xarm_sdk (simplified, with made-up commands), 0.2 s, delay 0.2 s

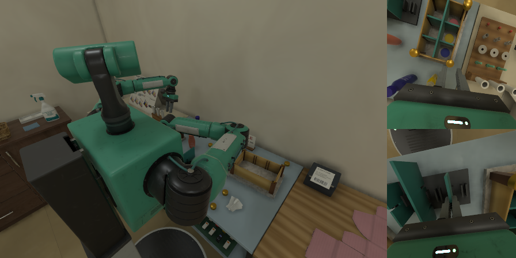R 363 213 76, 0 1 -100, 0 100 1, 5. L 560 470 183, -31 -3 -95, -9 100 0, 24. Base. Camera -91 -458 772, 57 60 -56, 70 -71 -6
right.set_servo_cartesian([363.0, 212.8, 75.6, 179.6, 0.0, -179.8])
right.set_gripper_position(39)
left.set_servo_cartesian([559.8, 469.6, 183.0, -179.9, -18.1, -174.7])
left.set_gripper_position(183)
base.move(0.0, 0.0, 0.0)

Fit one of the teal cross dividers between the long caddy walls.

right.set_servo_cartesian([368.0, 201.7, 155.1, 179.7, 0.1, -179.8])
right.set_gripper_position(0)
left.set_servo_cartesian([559.4, 469.7, 183.3, -180.0, -18.0, -174.7])
